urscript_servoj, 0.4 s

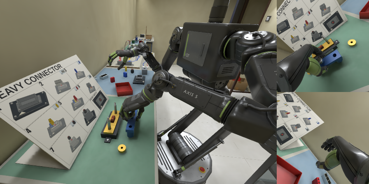R joints 3 25 4 138 -164 67 -172, 472 -261 164, 59 -4 -81, 81 13 58, 51, tips 15 14 124, 21 80 126, 4 80 125, -12 81 122, -27 83 110. L joints 63 52 -78 122 42 -63 52, 455 137 59, 3 -2 -100, -92 39 -3, 26, tips 15 -27 124, 23 -68 125, 6 -68 125, -10 -43 56, -22 -41 51. Torso joints 388. Base. Camera 552 530 427, -26 -82 -51, -96 28 2
servoj([0.0524, 0.4285, 0.0751, 2.4147, -2.8608, 1.1700, -3.0043]) # right
rq_move(118) # right
set_thumb([0.015, 0.014, 0.124]) # right
set_index([0.021, 0.080, 0.126]) # right
set_middle([0.004, 0.080, 0.125]) # right
set_ring([-0.012, 0.081, 0.122]) # right
set_little([-0.027, 0.083, 0.110]) # right
servoj([1.0998, 0.9151, -1.3567, 2.1236, 0.7353, -1.1077, 0.9019]) # left
rq_move(186) # left
set_thumb([0.015, -0.027, 0.124]) # left
set_index([0.023, -0.068, 0.125]) # left
set_middle([0.006, -0.068, 0.125]) # left
set_ring([-0.010, -0.043, 0.056]) # left
set_little([-0.022, -0.041, 0.051]) # left
set_torso([0.388])
set_base([0.000, 0.000, 0.0000])

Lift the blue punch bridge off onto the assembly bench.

servoj([0.0538, 0.4287, 0.0745, 2.4136, -2.8607, 1.1709, -3.0044]) # right
rq_move(117) # right
set_thumb([0.015, 0.013, 0.124]) # right
set_middle([0.004, 0.081, 0.125]) # right
servoj([1.0778, 0.9100, -1.3641, 2.1091, 0.7088, -1.0898, 0.9050]) # left
rq_move(181) # left
set_thumb([0.015, -0.025, 0.124]) # left
set_index([0.023, -0.070, 0.125]) # left
set_middle([0.006, -0.070, 0.125]) # left
set_little([-0.021, -0.041, 0.051]) # left
set_base([0.000, 0.000, 0.0004])
